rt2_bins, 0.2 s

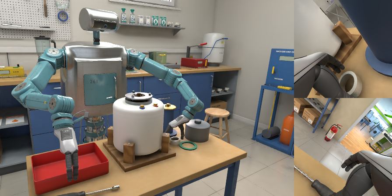R 683 -290 828, 0 0 -100, 99 -12 0, 74, tips 15 2 124, 21 92 125, 4 92 125. L 505 294 733, 0 -1 -100, 27 96 -1, 77, tips 15 -1 125, 21 -93 126, 4 -93 125. Base. Camera 1331 -402 1243, -82 51 -26, 52 86 3

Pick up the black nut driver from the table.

0 128 128 128 128 128 128 57 128 128 128 128 128 128 128 128 128 128 128 121 128 128 128 50 128 128 128 128 128 128 128 128 128 128 128 128
